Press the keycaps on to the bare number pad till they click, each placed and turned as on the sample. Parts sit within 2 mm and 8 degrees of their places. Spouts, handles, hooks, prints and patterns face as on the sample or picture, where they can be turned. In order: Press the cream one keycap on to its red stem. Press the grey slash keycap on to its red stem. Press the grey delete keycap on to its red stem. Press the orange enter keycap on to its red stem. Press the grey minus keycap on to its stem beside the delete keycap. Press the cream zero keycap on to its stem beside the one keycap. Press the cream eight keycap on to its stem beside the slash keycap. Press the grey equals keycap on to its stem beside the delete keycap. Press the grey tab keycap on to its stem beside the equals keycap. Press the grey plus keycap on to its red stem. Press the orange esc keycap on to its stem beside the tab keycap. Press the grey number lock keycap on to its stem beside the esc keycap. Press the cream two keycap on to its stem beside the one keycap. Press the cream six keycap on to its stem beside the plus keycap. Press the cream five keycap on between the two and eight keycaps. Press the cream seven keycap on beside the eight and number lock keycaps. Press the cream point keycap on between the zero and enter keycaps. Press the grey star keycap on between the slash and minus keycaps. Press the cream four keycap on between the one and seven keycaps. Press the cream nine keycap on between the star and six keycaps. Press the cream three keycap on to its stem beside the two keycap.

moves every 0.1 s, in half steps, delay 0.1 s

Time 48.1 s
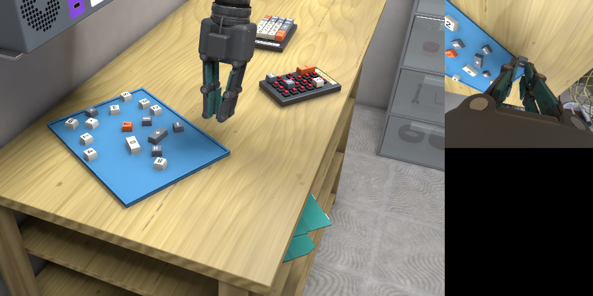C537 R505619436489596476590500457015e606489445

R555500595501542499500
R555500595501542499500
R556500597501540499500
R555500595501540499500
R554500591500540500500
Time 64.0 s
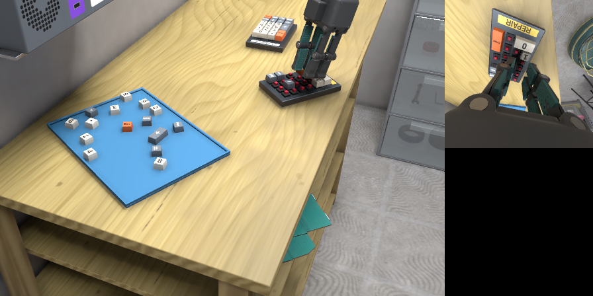C537 R547619473477597487550500413025e642480449

R413498420500472500500
R409498415500472500500
R409498415500472500500
R407498416500472500500
R407498416500472503500
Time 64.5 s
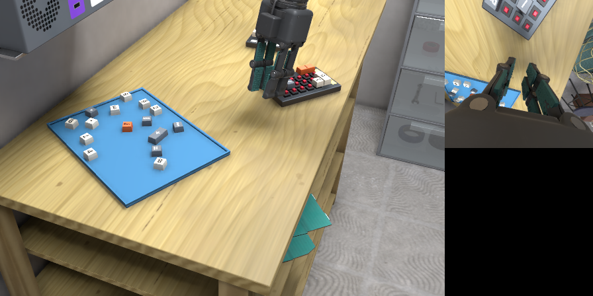C537 R523619452482597482570499428025e623481446

R407498416500472503500
R410498417499472501500
R409500418499470501500
R409506418499470501500
R409510418501472501500
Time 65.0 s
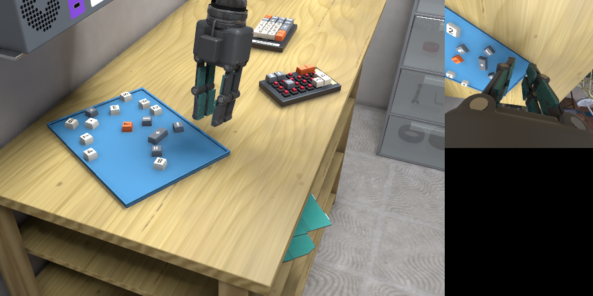C537 R498619429488597478586499450025e602486441

R414514421501474501500
R422516427499476501500
R445516447499484501500
R465514467500490503500
R484508482
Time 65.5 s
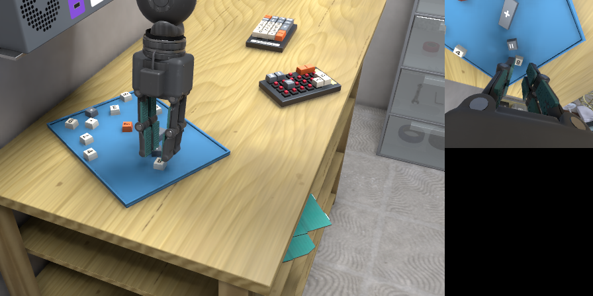C537 R479624412493597476595499468025e581495433

R496504493
hold
R500500500
hold
hold
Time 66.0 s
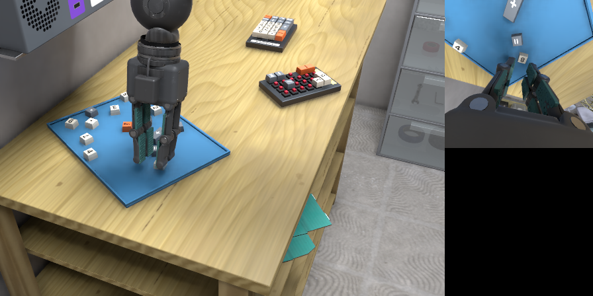C537 R478625410492597476595500469025e579496432

R501500499
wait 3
R500504500
R500512500
R500516500
R501516499
